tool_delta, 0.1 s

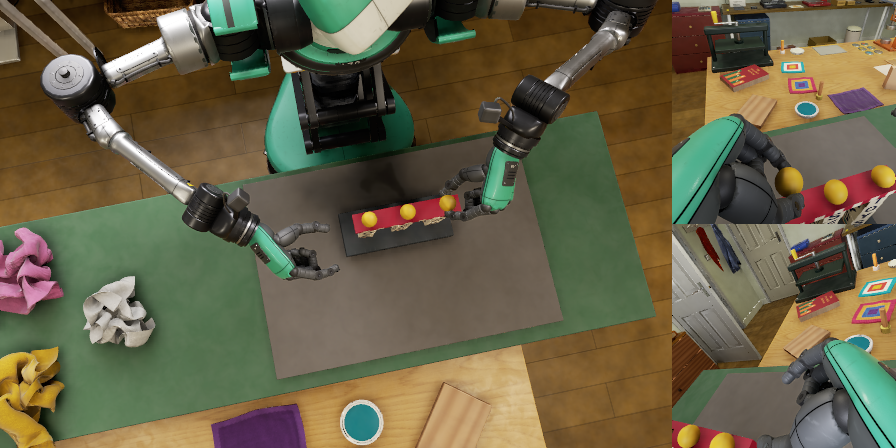R -14 827 70, 87 45 20, 23 -1 -97, 38, tips 15 10 125, 15 83 126, 7 43 74, -10 40 66, -21 39 60. L 200 809 148, -59 80 -14, -20 3 98, 11, tips 16 -27 124, 16 -62 125, 7 -45 62, -10 -43 56, -22 -42 51. Base. Camera 1865, 0 99 14, 100 0 0

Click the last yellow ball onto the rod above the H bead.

R500500500t500500500i500500500m500500500r500500500l500500500 L479506513500492499489t501489497i502511497m500501501r500500500l501501501 B500500500
